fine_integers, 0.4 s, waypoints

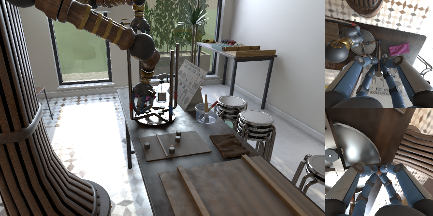R 524 123 77, -23 -8 -97, -88 45 17, 15, tips 0 -18 178, 18 0 178, 0 17 178, -17 0 178. L 571 314 423, 0 0 -100, -82 57 0, 14, tips 0 16 179, 17 0 179, 0 -17 180, -17 0 179. Base. Camera 301 -1199 685, 24 88 -40, 96 -26 1
52418,12328,7675,15366,-24639,-816,1477,0,-1752,17803,1768,-5,17820,-35,1684,17803,-1674,-39,17795,57098,31446,42340,14500,-27838,-56,1384,0,1632,17879,1711,42,17852,48,-1712,17966,-1662,3,17924,0,0,0

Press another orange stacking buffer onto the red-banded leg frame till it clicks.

52141,12119,6824,15359,-24651,-813,7,0,-1120,17480,698,16,17307,-25,637,17272,-661,-17,17279,57099,31438,42345,14503,-27835,-51,0,-100,432,17180,302,43,17074,36,94,16964,-74,11,17038,-9,-3,1
